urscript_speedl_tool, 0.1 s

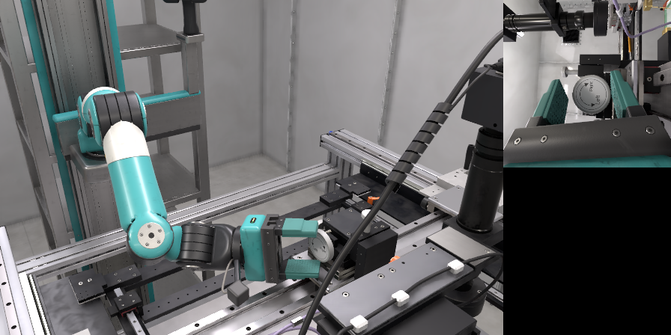R 88 436 566, 97 -12 -21, 9 98 -15, 59. Camera 1726, 0 46 89, 100 1 0

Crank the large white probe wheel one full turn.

speedl(in_tool([0.002, 0.002, 0.015, 0.03, -0.01, -0.02]), a=5)
rq_move(125)
